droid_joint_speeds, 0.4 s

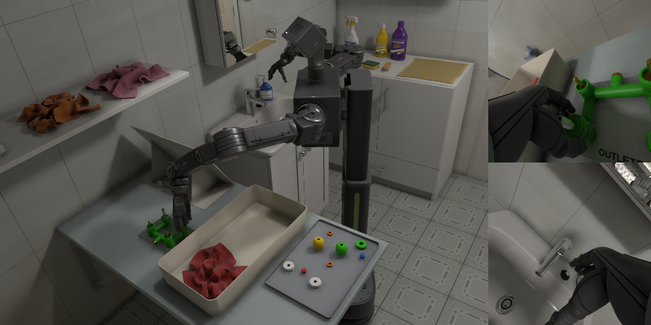R joints 92 131 -82 127 -100 64 -155, 272 -536 207, 0 0 -100, 90 -43 0, 81, tips 13 -10 103, 18 89 104, 3 90 105, -11 90 102, -24 88 86. L joints 107 43 -141 80 84 -81 139, 531 426 56, 0 0 -100, 23 -97 0, 40, tips 12 -13 105, 20 -66 105, 5 -66 105, -8 -34 56, -18 -33 50. Torso joints 743. Base. Camera -4 1449 1038, 21 -81 -55, -98 -18 -11

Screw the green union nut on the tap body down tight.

[0.00, 0.00, 0.00, 0.00, 0.00, 0.00, 0.00, 0.00, 0.000, 0.000, 0.000, 0.000, 0.000, 0.000, 0.000, 0.000, 0.000, 0.000, 0.000, 0.000, 0.000, 0.000, 0.000, 0.01, 0.03, -0.01, 0.05, -0.05, 0.04, -0.03, 0.63, -0.001, -0.013, 0.001, 0.000, 0.013, 0.000, 0.000, 0.013, 0.000, 0.000, 0.000, 0.000, 0.000, 0.000, 0.000, 0.000, 0.000, 0.000, 0.000]
